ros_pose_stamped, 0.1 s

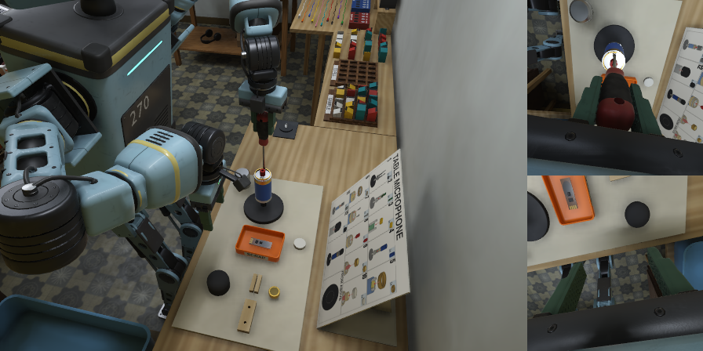R 334 -218 251, 0 -1 -100, 3 -100 1, 74. L 394 29 322, 0 0 -100, 99 -13 0, 31. Base. Camera 582 -687 889, -18 68 -71, 97 24 -2
right_pose: {position: {x: 0.3338, y: -0.2179, z: 0.2511}, orientation: {x: 1.000, y: 0.014, z: -0.001, w: 0.007}}
right_gripper: {position: 0.0744}
left_pose: {position: {x: 0.3935, y: 0.0288, z: 0.3217}, orientation: {x: 0.751, y: 0.661, z: 0.001, w: 0.000}}
left_gripper: {position: 0.0314}
base: {forward: 0.0000, left: 0.0000, turn_left: 0.000}

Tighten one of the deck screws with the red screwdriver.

right_pose: {position: {x: 0.3343, y: -0.2180, z: 0.2514}, orientation: {x: 1.000, y: 0.014, z: -0.001, w: 0.007}}
left_pose: {position: {x: 0.3935, y: 0.0289, z: 0.3186}, orientation: {x: 0.759, y: 0.651, z: 0.000, w: 0.001}}
left_gripper: {position: 0.0000}
base: {forward: -0.0001, left: -0.0001, turn_left: 0.000}
